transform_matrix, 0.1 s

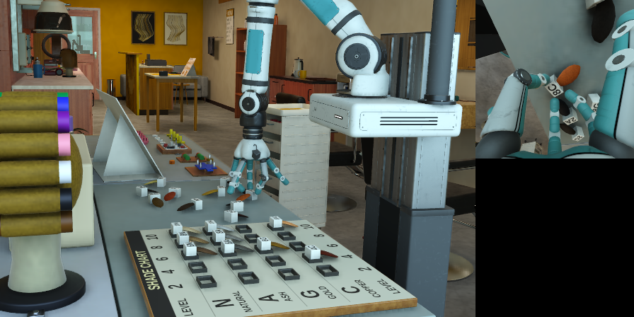R 311 -171 34, 0 0 -100, 50 -87 0, 38, tips 0 -27 146, 113 -36 129, 16 22 147, -16 22 147, -109 -36 133. Base. Camera 684 1479 433, -19 -96 -18, -98 19 2
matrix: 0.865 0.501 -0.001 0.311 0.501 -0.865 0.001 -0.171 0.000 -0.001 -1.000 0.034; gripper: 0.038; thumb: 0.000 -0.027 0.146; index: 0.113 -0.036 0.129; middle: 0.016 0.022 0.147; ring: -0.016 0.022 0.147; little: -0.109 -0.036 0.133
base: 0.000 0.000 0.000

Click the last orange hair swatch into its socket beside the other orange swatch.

matrix: 0.866 0.501 0.000 0.311 0.501 -0.866 0.001 -0.172 0.001 -0.001 -1.000 0.027; gripper: 0.029; thumb: 0.000 -0.023 0.147; index: 0.112 -0.036 0.130; middle: 0.013 0.018 0.147; ring: -0.013 0.017 0.147; little: -0.112 -0.037 0.129
